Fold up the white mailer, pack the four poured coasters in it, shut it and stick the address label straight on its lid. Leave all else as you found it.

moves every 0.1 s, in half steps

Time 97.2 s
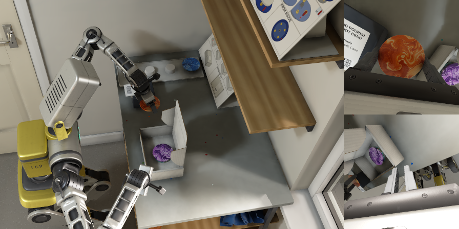C553 R496881452515587546478548415015e454848365 L493890556523596513549501413094e430827601

L478498374498506501500
L495500373499504498500
L514502373e576474413
L529504377498502501500e575480401
L545508384498502501500
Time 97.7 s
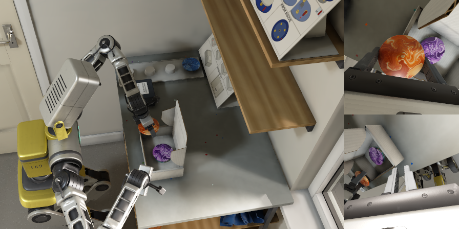C553 R496881452515587546478548415015e454848365 L496890522523597513546501411094e449821580

L561514394
L572518414
L575520437
L556514465
L527506489
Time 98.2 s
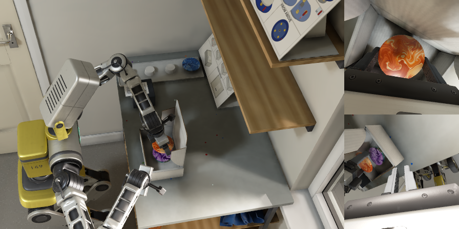C553 R496881452515587546478548415015e454848365 L511895505523597512546500411094e462826559

L507500502
hold
hold
hold
L500536500
L500570500
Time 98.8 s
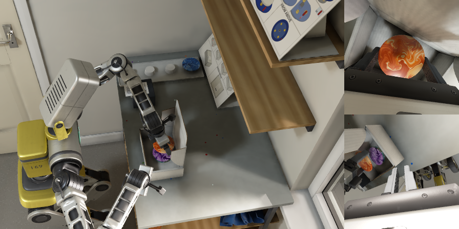C553 R496881452515587546478549415015e454848365 L512897505523597512546500411094e463828559

L500576500
L500556500500500500514e509520492
L497532500
hold
L500502500
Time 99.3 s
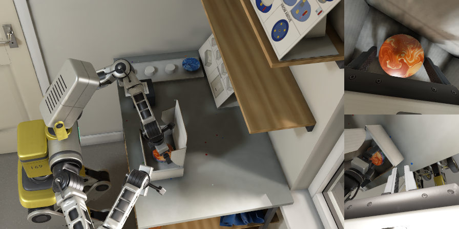C553 R496881452515587546478548415015e454848365 L511910505523597512546500411108e465833558

hold
hold
hold
L487464503
L471428508
L448410521
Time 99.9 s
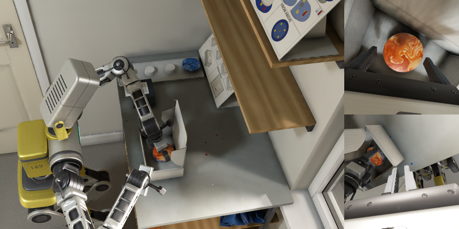C553 R496881452515587546478548415015e454848365 L509902506523597512546500411108e463828560

L435420540
L438446576
L450472607e434480600
L464488624
L476492627
